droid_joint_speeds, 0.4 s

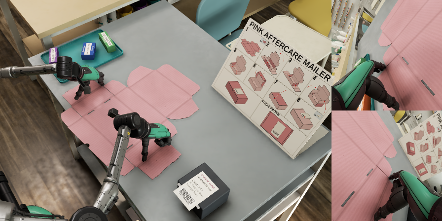R joints 69 36 -66 86 38 -74 34, 619 -180 835, -6 -24 -97, 98 15 -9, 73, tips 15 -12 123, 14 107 123, 6 44 74, -10 40 66, -21 39 60. L joints 52 33 -48 98 21 -93 43, 565 195 837, -12 22 -97, -99 -14 9, 96, tips 15 12 123, 20 -107 124, 4 -107 125, -13 -107 122, -28 -104 102. Torso joints 228. Base. Camera 233 -754 1895, 37 51 -78, 80 -60 0

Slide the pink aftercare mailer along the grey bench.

[-0.19, 0.31, 0.01, 0.66, -0.12, -0.26, 0.43, 0.26, 0.000, 0.000, 0.000, 0.003, -0.007, 0.001, 0.000, 0.000, 0.000, 0.000, 0.000, 0.000, 0.000, 0.000, 0.000, -0.15, 0.18, 0.03, 0.35, 0.08, -0.02, -0.03, 0.00, 0.000, 0.000, 0.000, 0.000, 0.000, 0.000, 0.000, 0.000, 0.000, 0.000, 0.000, 0.000, 0.000, 0.000, 0.000, 0.001, 0.000, 0.000, 0.000]
